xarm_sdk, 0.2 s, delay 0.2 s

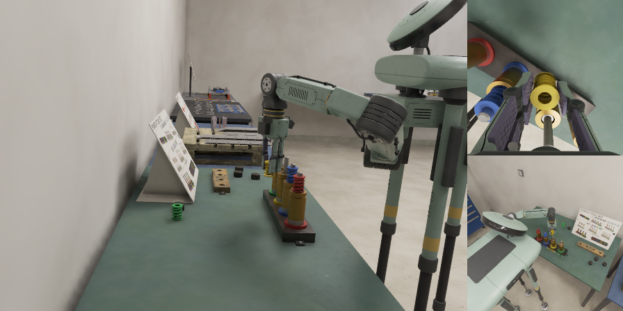R 581 6 170, 0 0 -100, 57 -82 0, 32. Base. Camera 806 1280 485, -9 -97 -22, -100 8 5
arm.set_servo_cartesian([580.9, 5.6, 169.5, 179.8, -0.2, 34.9])
arm.set_gripper_position(226)
base.move(0.0, 0.0, 0.0)

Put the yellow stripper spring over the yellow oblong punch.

arm.set_servo_cartesian([538.0, -31.1, 232.4, 180.1, 0.1, 34.9])
arm.set_gripper_position(0)
